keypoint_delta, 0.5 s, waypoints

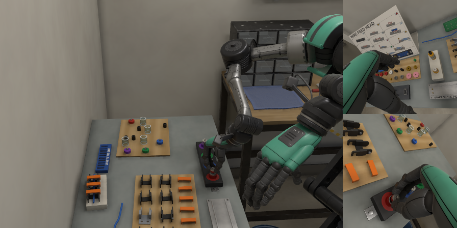R 131 773 1104, -3 100 -1, -63 -1 77, 8, tips 15 36 125, 24 59 126, 7 58 125, -10 42 57, -22 41 53. L 194 506 655, 0 100 0, 90 0 44, 96, tips 15 12 123, 21 -106 124, 4 -106 125, -13 -107 122, -28 -104 102. Base. Camera 827, 0 47 89, 100 0 0

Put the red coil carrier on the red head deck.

R500506500495501506505501494t500507498i499495498m500498499r500500500l500500500 L500500500 B500500500
